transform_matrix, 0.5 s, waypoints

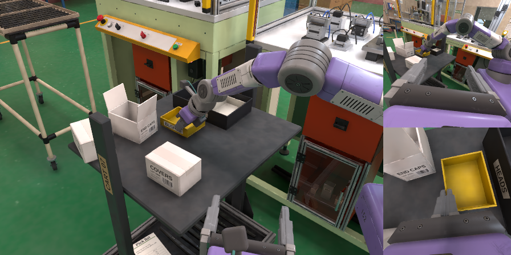R 660 -443 861, 51 -30 -80, -51 -86 0, 3. L 436 105 1087, -5 -100 -7, -100 5 -1, 94. Camera 465 452 1475, 14 -82 -56, -99 -17 -1
right matrix: 0.692 -0.506 0.515 0.660 -0.409 -0.862 -0.299 -0.443 0.595 -0.004 -0.804 0.861; gripper: 0.003
left matrix: -0.017 -0.999 -0.050 0.436 -0.069 0.051 -0.996 0.105 0.997 -0.013 -0.070 1.087; gripper: 0.094

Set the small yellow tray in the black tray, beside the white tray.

right matrix: 0.690 -0.506 0.517 0.653 -0.404 -0.862 -0.305 -0.464 0.601 0.002 -0.799 0.926; gripper: 0.000
left matrix: -0.017 -0.999 -0.050 0.435 -0.069 0.051 -0.996 0.106 0.997 -0.013 -0.070 1.087
